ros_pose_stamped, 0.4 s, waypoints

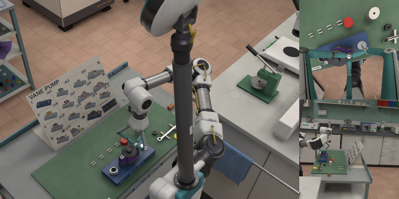R 369 -92 95, 0 8 -100, -76 -65 -5, 17, tips 0 -15 167, 13 7 167, -13 7 167. Camera -281 596 1375, 45 -53 -72, -73 -68 5
pose: {position: {x: 0.3686, y: -0.0917, z: 0.0948}, orientation: {x: -0.909, y: 0.415, z: 0.018, w: 0.038}}
gripper: {position: 0.0169}
thumb: {thumb_x: 0.0000, thumb_y: -0.0149, thumb_z: 0.1673}
index: {index_x: 0.0131, index_y: 0.0068, index_z: 0.1674}
middle: {middle_x: -0.0129, middle_y: 0.0075, middle_z: 0.1671}

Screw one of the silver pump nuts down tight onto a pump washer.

pose: {position: {x: 0.3683, y: -0.0919, z: 0.0900}, orientation: {x: -0.895, y: 0.443, z: 0.019, w: 0.039}}
gripper: {position: 0.0154}
thumb: {thumb_x: 0.0000, thumb_y: -0.0134, thumb_z: 0.1673}
index: {index_x: 0.0115, index_y: 0.0063, index_z: 0.1674}
middle: {middle_x: -0.0119, middle_y: 0.0069, middle_z: 0.1671}
